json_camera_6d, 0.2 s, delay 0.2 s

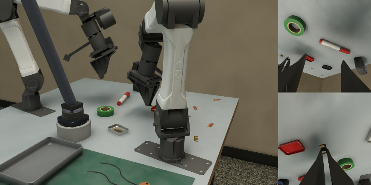R 33 34 915, -25 86 44, -58 23 -78, 11. L -142 -73 1032, 44 86 26, 0 -29 96, 75. Camera 1173, 0 -95 -31
{"right": {"position": [0.033, 0.034, 0.915], "rotation": [0.775, 0.451, -0.443, -0.581, 0.234, -0.779], "gripper": 0.011}, "left": {"position": [-0.142, -0.073, 1.032], "rotation": [-0.896, 0.425, 0.130, 0.001, -0.291, 0.957], "gripper": 0.075}}

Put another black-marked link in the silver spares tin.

{"right": {"position": [-0.043, 0.057, 0.855], "rotation": [0.765, 0.389, -0.514, -0.622, 0.239, -0.745], "gripper": 0.008}, "left": {"position": [-0.143, -0.073, 1.032], "rotation": [-0.896, 0.424, 0.130, 0.001, -0.291, 0.957], "gripper": 0.075}}
